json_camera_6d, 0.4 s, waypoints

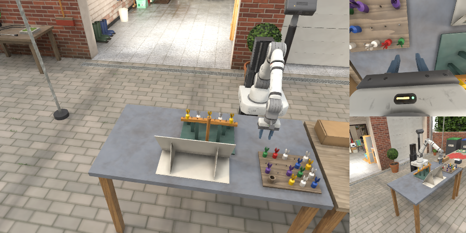R 528 118 1409, 1 78 62, -99 -9 13, 42. Base. Camera 1126, -1 -78 -62
{"arm": {"position": [0.528, 0.118, 1.409], "rotation": [-0.162, 0.616, -0.771, -0.987, -0.094, 0.133], "gripper": 0.042}, "base": [0.000, 0.000, 0.000]}

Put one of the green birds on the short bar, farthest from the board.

{"arm": {"position": [0.551, 0.161, 1.414], "rotation": [-0.158, 0.615, -0.773, -0.987, -0.086, 0.134], "gripper": 0.042}, "base": [0.000, 0.000, 0.000]}
